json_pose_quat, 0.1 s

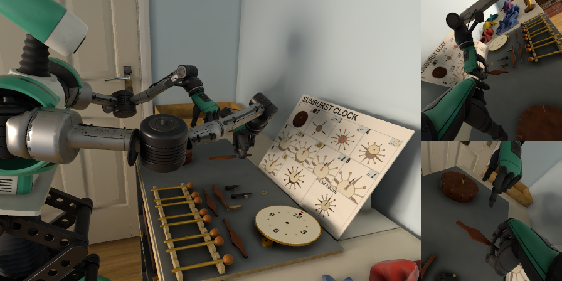R 638 -48 77, -6 0 -100, 9 100 -1, 0, tips 18 38 106, 19 55 108, 6 45 63, -10 43 56, -22 42 51. L 560 89 125, 0 2 -100, -51 86 2, 72, tips 15 12 123, 16 -105 124, 6 -43 74, -10 -40 66, -22 -39 59. Base. Camera 276 -856 457, 29 89 -34, 95 -30 3
{"right": {"position": [0.638, -0.048, 0.077], "rotation": [0.028, -0.045, -0.999, 0.002], "gripper": 0.000, "thumb": [0.018, 0.038, 0.106], "index": [0.019, 0.055, 0.108], "middle": [0.006, 0.045, 0.063], "ring": [-0.010, 0.043, 0.056], "little": [-0.022, 0.042, 0.051]}, "left": {"position": [0.560, 0.089, 0.125], "rotation": [0.000, -0.262, 0.965, 0.009], "gripper": 0.072, "thumb": [0.015, 0.012, 0.123], "index": [0.016, -0.105, 0.124], "middle": [0.006, -0.043, 0.074], "ring": [-0.010, -0.040, 0.066], "little": [-0.022, -0.039, 0.059]}, "base": [0.000, 0.000, 0.000]}

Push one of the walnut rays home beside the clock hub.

{"right": {"position": [0.638, -0.045, 0.077], "rotation": [0.028, -0.045, -0.999, 0.004], "thumb": [0.022, 0.054, 0.097], "index": [0.022, 0.040, 0.098], "middle": [0.006, 0.044, 0.063]}, "left": {"position": [0.560, 0.091, 0.125], "rotation": [0.000, -0.262, 0.965, 0.007], "middle": [0.006, -0.044, 0.073], "little": [-0.021, -0.039, 0.059]}, "base": [0.000, 0.045, 0.000]}
